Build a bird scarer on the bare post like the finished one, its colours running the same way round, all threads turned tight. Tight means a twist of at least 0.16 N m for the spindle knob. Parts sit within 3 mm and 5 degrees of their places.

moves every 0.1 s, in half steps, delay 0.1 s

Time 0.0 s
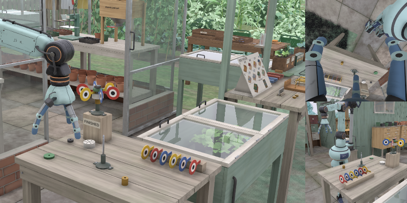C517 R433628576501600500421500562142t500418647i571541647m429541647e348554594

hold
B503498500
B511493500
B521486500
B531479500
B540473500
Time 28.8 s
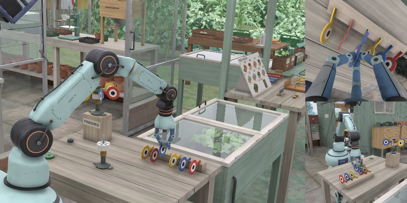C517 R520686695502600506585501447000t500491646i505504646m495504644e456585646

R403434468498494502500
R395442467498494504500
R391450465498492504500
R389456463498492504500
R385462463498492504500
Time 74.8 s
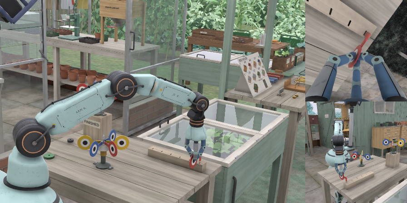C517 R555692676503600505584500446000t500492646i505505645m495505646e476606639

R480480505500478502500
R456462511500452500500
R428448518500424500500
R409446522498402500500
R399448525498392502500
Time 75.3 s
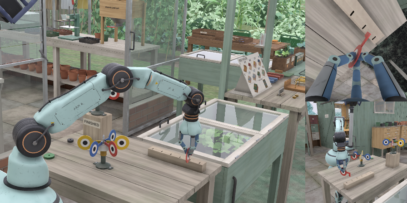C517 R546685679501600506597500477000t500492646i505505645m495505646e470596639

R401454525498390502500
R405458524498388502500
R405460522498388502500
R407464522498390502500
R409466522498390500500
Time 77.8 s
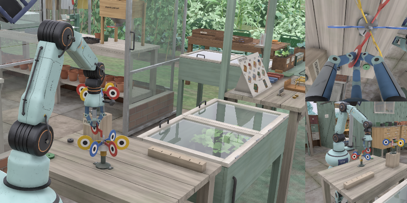C517 R442670703502600500421502438000t500492646i505505645m495505646e417561634

R500530502
R500526500
R500522498
R500514500
R500508500
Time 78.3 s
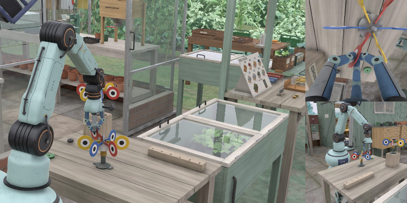C517 R442677704503600501421503438000t500492646i505505645m495505646e418562637

hold
hold
hold
R500508500
R500516500
R500518500
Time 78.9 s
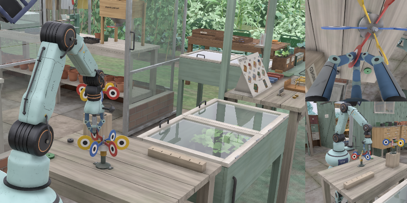C517 R442678704503600501421503438000t500492646i505505645m495505646e418562638

R500512500t500520488i478486483m522486482
Rt500507496i492495495m508495495
Rt500499500i501500500m499500500
R500500500t500497500i503501500m498501500
Rt500496500i504502500m496502500
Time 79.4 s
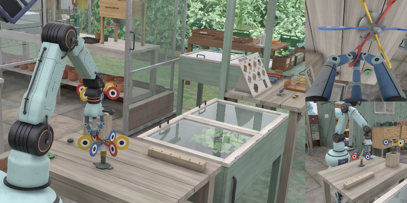C517 R442681704503600501421503438001t500490647i506506645m493506646e419563639

Rt500493499i506502500m494503500
Ri506502501m494502500
Rt500497500i505501501
hold
hold
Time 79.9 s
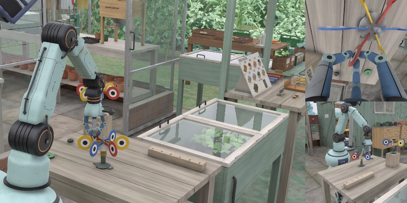C517 R442681704503600501421503438016t500483646i513508646m487508646e419563640

R500472500m499500500
R496446500t500494500i506503500m494503500
R468438501t500482500i516509500m484509500
R436446504t500478500i520512501m480511501
R408484504
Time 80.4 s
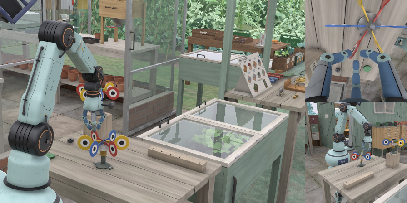C517 R440672704503600502421503438030t500476647i519511646m481511646e416561634

R396528505498500502500i509505500m491505500
R392552507
R394562507500500504500
R396570505
R402574504500500504500
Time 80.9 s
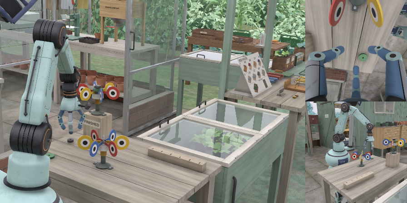C517 R415676705503600501421502438064t500460647i535520647m465520647e410561637

R408578504
R418580504
R444570501
R472556499
R492530500
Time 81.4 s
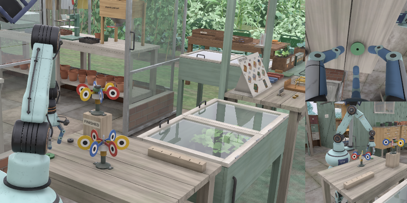C517 R391696706501600500421501438065t500460647i535520647m465520647e403568652

R500510500500500502500
hold
R500500500
R500502500
R500514500
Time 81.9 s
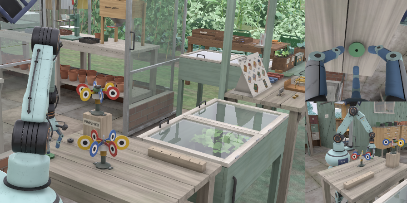C517 R389702706500600500421500438065t500460647i535520647m465520647e402570655

R500528498
R500534498
R498530500
R500524498
R500518500
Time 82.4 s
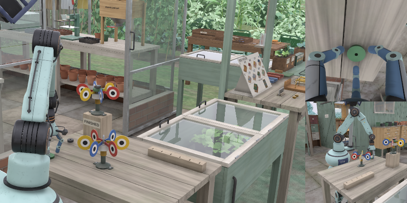C517 R389708706500600500421500438065t500460647i535520647m465520647e402573660

R500512500
R500506500
R500506500
hold
hold
